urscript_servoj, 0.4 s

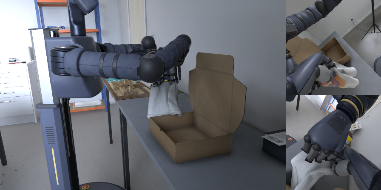R joints 84 18 -74 86 107 -75 -45, 487 59 208, 5 2 -100, -34 94 0, 0, tips 23 49 121, 22 63 127, 4 48 122, -13 49 122, -27 51 109. L joints 87 43 -77 129 83 -65 16, 397 34 208, 4 2 -100, -34 94 1, 2, tips 10 -41 123, 21 -56 126, 3 -60 127, -13 -52 121, -27 -52 109. Torso joints 637. Base. Camera 419 -1044 433, -7 96 -25, 100 7 -4
servoj([1.4742, 0.3096, -1.2914, 1.5015, 1.8638, -1.3039, -0.7778]) # right
rq_move(255) # right
set_thumb([0.023, 0.049, 0.121]) # right
set_index([0.022, 0.063, 0.127]) # right
set_middle([0.004, 0.048, 0.122]) # right
set_ring([-0.013, 0.049, 0.122]) # right
set_little([-0.027, 0.051, 0.109]) # right
servoj([1.5268, 0.7501, -1.3507, 2.2437, 1.4431, -1.1356, 0.2873]) # left
rq_move(251) # left
set_thumb([0.010, -0.041, 0.123]) # left
set_index([0.021, -0.056, 0.126]) # left
set_middle([0.003, -0.060, 0.127]) # left
set_ring([-0.013, -0.052, 0.121]) # left
set_little([-0.027, -0.052, 0.109]) # left
set_torso([0.637])
set_base([0.000, 0.000, 0.0000])

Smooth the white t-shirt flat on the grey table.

rq_move(253) # right
set_thumb([0.019, 0.067, 0.112]) # right
set_index([0.020, 0.040, 0.118]) # right
set_middle([0.004, 0.047, 0.122]) # right
rq_move(255) # left
set_thumb([0.018, -0.067, 0.111]) # left
set_index([0.020, -0.041, 0.119]) # left
set_middle([0.004, -0.048, 0.122]) # left
set_ring([-0.012, -0.049, 0.120]) # left
set_base([0.000, 0.000, -0.0003])
